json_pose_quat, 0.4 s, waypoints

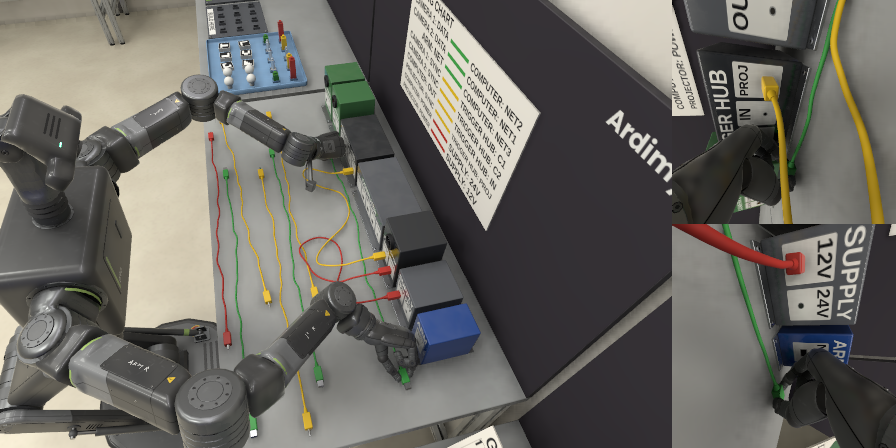R 643 -352 894, 10 -70 -71, 99 9 5, 2, tips 15 35 124, 16 60 125, 6 44 70, -10 40 62, -21 40 56. L 650 350 893, 6 71 -71, -100 3 -5, 4, tips 14 -33 124, 16 -59 125, 6 -44 69, -10 -41 61, -21 -40 55. Base. Camera 430 -623 1777, 15 61 -78, 97 -23 0
{"right": {"position": [0.643, -0.352, 0.894], "rotation": [0.298, 0.631, 0.674, -0.241], "gripper": 0.002, "thumb": [0.015, 0.035, 0.124], "index": [0.016, 0.060, 0.125], "middle": [0.006, 0.044, 0.070], "ring": [-0.010, 0.040, 0.062], "little": [-0.021, 0.040, 0.056]}, "left": {"position": [0.650, 0.350, 0.893], "rotation": [0.291, -0.649, 0.657, 0.249], "gripper": 0.004, "thumb": [0.014, -0.033, 0.124], "index": [0.016, -0.059, 0.125], "middle": [0.006, -0.044, 0.069], "ring": [-0.010, -0.041, 0.061], "little": [-0.021, -0.040, 0.055]}, "base": [0.000, 0.000, 0.000]}

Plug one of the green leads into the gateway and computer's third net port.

{"right": {"position": [0.639, -0.350, 0.903], "gripper": 0.000, "thumb": [0.017, 0.052, 0.118], "index": [0.018, 0.046, 0.119], "middle": [0.007, 0.044, 0.065], "ring": [-0.010, 0.040, 0.059], "little": [-0.021, 0.041, 0.053]}, "left": {"position": [0.645, 0.348, 0.902], "gripper": 0.000, "thumb": [0.016, -0.041, 0.122], "index": [0.017, -0.053, 0.123], "middle": [0.006, -0.044, 0.065], "ring": [-0.010, -0.041, 0.059], "little": [-0.021, -0.040, 0.053]}}
